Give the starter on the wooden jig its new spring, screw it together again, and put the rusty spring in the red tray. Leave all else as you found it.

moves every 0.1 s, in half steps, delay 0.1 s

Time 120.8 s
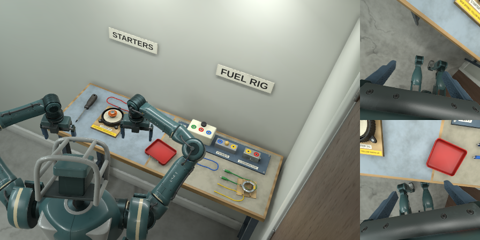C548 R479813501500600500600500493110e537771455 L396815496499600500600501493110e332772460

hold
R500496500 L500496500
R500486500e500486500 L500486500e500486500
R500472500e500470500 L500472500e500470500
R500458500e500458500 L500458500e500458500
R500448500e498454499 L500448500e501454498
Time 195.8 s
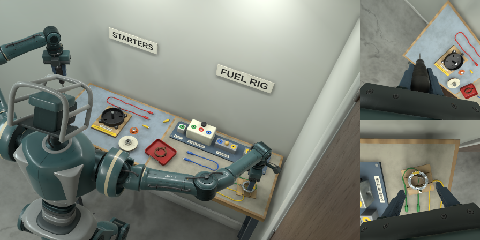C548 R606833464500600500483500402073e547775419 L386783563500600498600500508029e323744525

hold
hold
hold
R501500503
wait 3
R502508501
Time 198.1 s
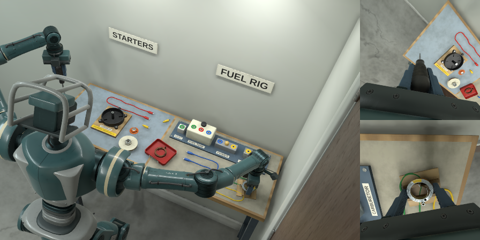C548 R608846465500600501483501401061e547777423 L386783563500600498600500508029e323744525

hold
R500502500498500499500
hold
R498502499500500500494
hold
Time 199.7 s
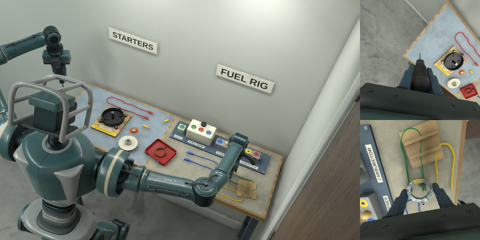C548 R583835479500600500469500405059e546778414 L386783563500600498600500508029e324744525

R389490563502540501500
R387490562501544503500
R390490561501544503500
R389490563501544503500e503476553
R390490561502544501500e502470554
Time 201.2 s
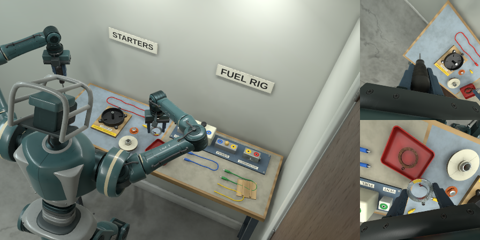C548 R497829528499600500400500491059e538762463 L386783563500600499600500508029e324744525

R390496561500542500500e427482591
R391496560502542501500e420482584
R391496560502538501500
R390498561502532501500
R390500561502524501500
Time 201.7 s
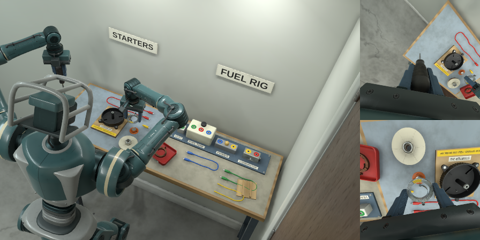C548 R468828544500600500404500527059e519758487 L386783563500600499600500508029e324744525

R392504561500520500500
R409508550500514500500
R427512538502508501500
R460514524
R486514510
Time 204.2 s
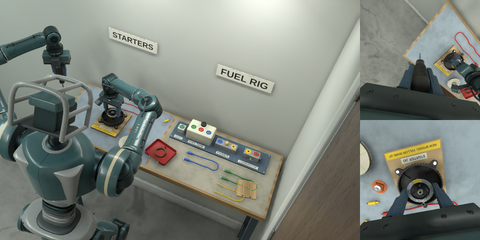C548 R444837558500600500408500540059e493766503 L386783563500600498600500508029e323744525

R500512500
R500512500
R500510500
R500510500
R500510500
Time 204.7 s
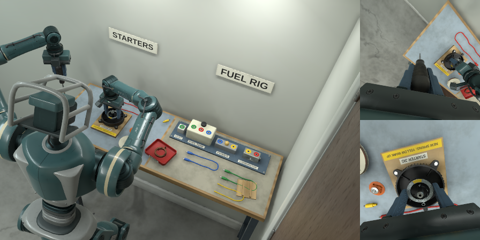C548 R444839558500600500408500540059e493767504 L386783563500600498600500508029e323744525

R500510500
R500510500
R500510500
R500510500
R500510500
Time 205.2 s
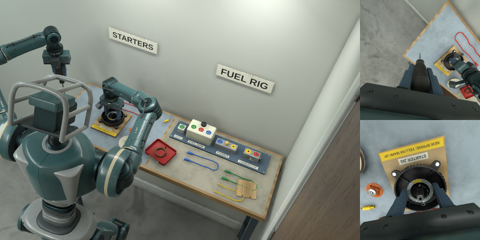C548 R444842558500600500408500540059e493769504 L386783563500600498600500508029e323744525

R500510500
R500508500
R500506500
R500504500
R500504500
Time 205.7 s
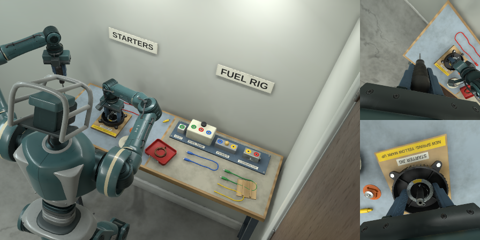C548 R444845558500600500408500540059e492770504 L386783563500600498600500508029e323744525

R500506500
hold
R500500500
hold
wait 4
R500500500500500500510
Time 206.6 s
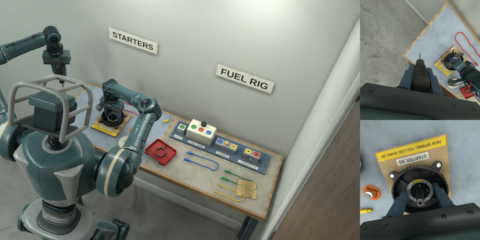C548 R444845558500600500408500540059e492770504 L386783563500600498600500508029e323744525

R500500500500500500509
hold
hold
R500494500
R500480500
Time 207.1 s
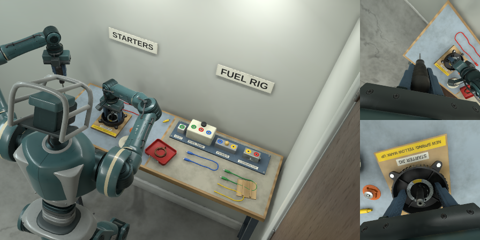C548 R444845558500600500408500540068e492770504 L386783563500600498600500508029e323744525

R500456500
R500432500
R507424486500500500494
R527432456
R547448426500500500494
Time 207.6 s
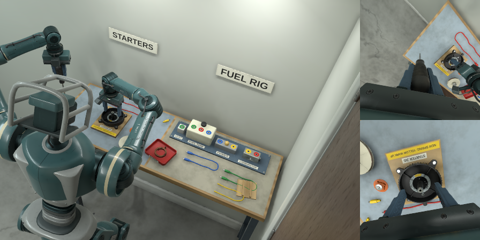C548 R445830556500600500408500540062e497761501 L386783563500600498600500508029e323744525

R560466406500500500494
R566484393499500502494
R568498387497500501494
R565514392
R555532409
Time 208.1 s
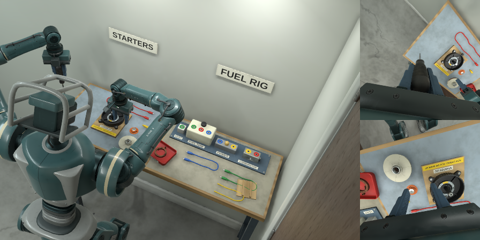C548 R459824533500600501408500540050e517754487 L386783563500600498600500508029e323744525

R539538434e545508458
R520532466
R504520491
hold
R500504500500500500500
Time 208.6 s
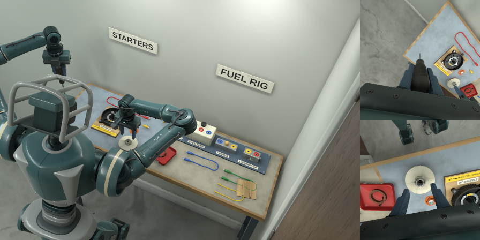C548 R467832518500600500408500540050e527756478 L386783563500600498600500508029e323744525

hold
hold
R500522500
R500544500
R500550500
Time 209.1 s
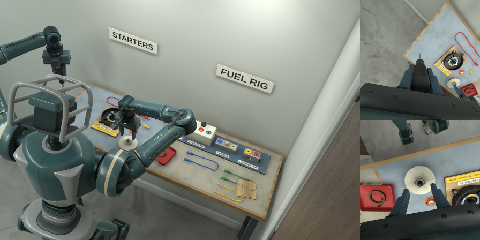C548 R467835518500600500408500540050e527758479 L386783563500600499600500508029e323744525

R500542500
R500528500
R501518498
hold
hold
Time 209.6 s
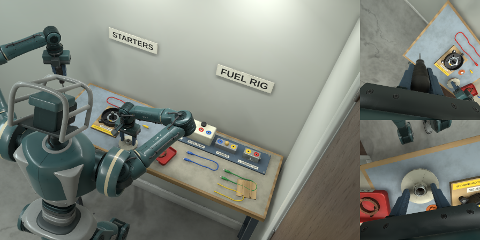C548 R467843518500600500408500540050e527762481 L386783563500600498600500508029e323744525

R500500500
R500500500500500500460
R500500500500500500460
R500500500500500500460
R500500500500500500460
hold
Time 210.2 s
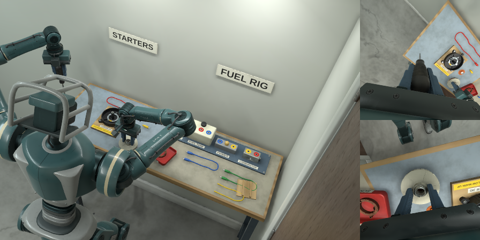C548 R467843518500600500408500540033e527762481 L386783563500600498600500508029e323744525

hold
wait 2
R500490500
R499476502
R492450512
R485426526e483462503
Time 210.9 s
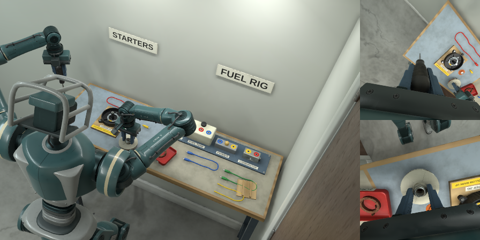C548 R467838519500600500408500540033e526760480 L386783563500600498600500508029e323744525

R468420551e465460520
R454432573
R445450591
R441466595
R438482600
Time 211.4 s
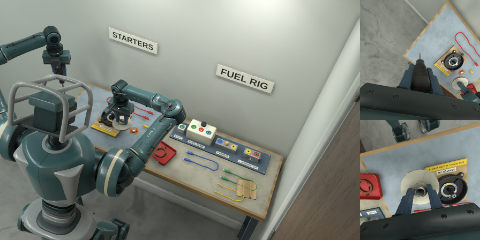C548 R456822538500600499408500540033e512754491 L386783563500600499600500508029e323744525

R439494599
R448512586
R460524567
R477526538
R494518513
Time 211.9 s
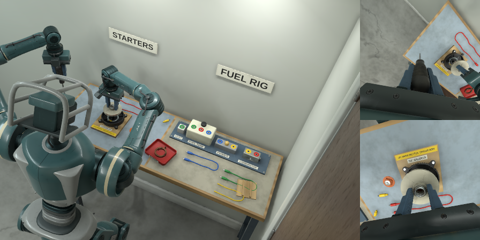C548 R444825558500600499408500540033e493760502 L386783563500600498600500508029e323744525

R502510501
R503504499
hold
hold
R500502500
R503504499
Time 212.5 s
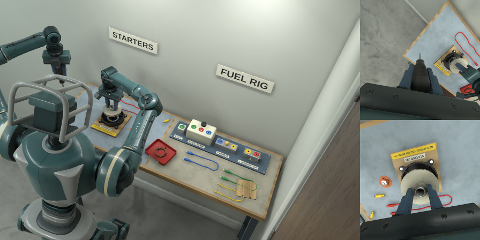C548 R444826558500600500408500540033e493761502 L386783563500600498600500508029e323744525

R503508499
R500510500
R500510500
R500510500
R500510500
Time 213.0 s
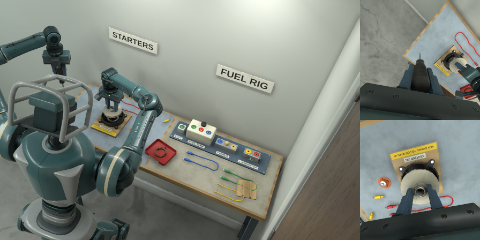C548 R444828558500600500408500540033e493762502 L386783563500600498600500508029e323744525

R500510500
R500510500
R498510499
R500512500
R500512500
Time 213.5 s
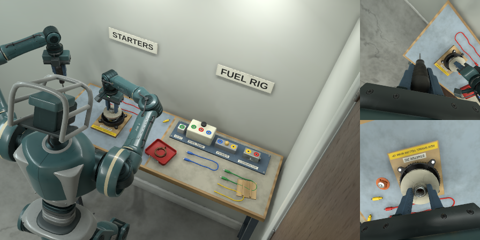C548 R444831558500600500408500540033e493763503 L386783563500600498600500508029e323744525

R500510500
R500510500
R500510500
R500510500
R500510500
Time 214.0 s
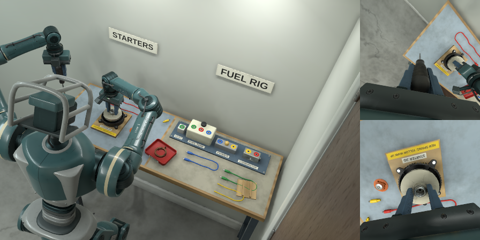C548 R444834558500600500408500540033e493765503 L386783563500600498600500508029e323744525

R500510500
R500510500
R500510500
R500512500
R498512499
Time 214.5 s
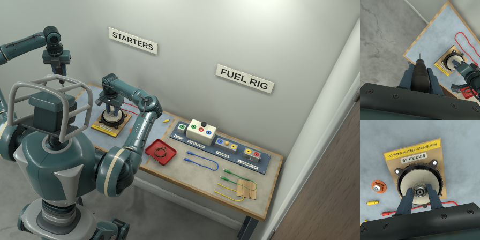C548 R444837558500600500408500540033e493766503 L386783563500600498600500508029e323744525

R498508499
R500506500
R500504500
R500504500
R500506500
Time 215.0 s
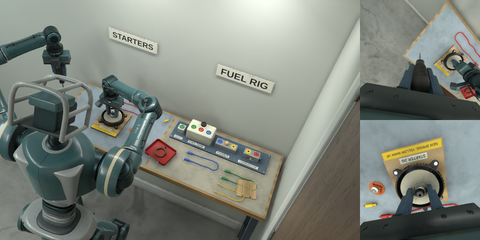C548 R444839558500600500408500540033e493768504 L386783563500600498600500508029e323744525

hold
R500500500
hold
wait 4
R501500498500500500517
hold
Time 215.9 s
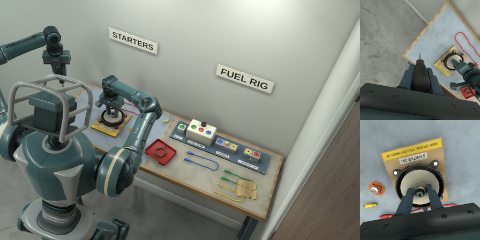C548 R444839558500600500408500540033e493768504 L386783563500600498600500508029e323744525

R500500500
hold
hold
hold
R500496500
R500490500
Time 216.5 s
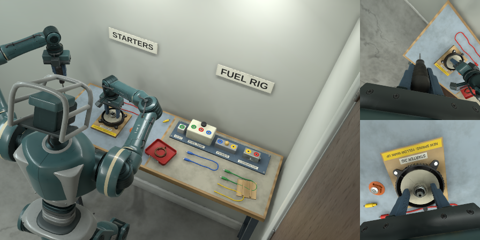C548 R444839558500600500408500540050e493768504 L386783563500600498600500508029e323744525

R500476500
R500462500
R516450491500494500490
R548450474500480500500
R583462459500466500500
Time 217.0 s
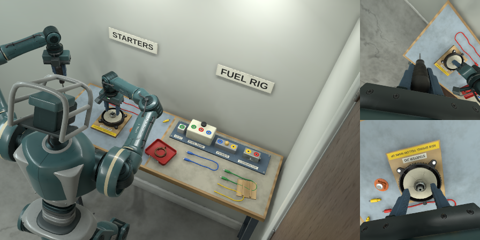C548 R446830557500600500407500537041e498762501 L386783563500600498600500508029e323744525

R604490444500454500500
R605520443500450500500
R590544452498456499500
R563550467498468499500
R528540483
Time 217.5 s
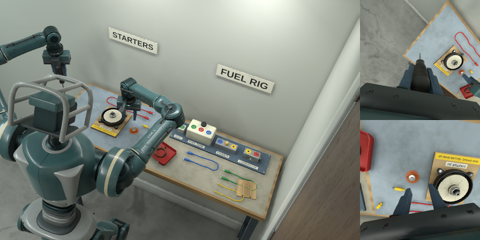C548 R470833543500600500400500499040e520764488 L387783563500600498600500508029e323744525

R508522496
R500508500
hold
R500500500500500500500
hold
R499510502
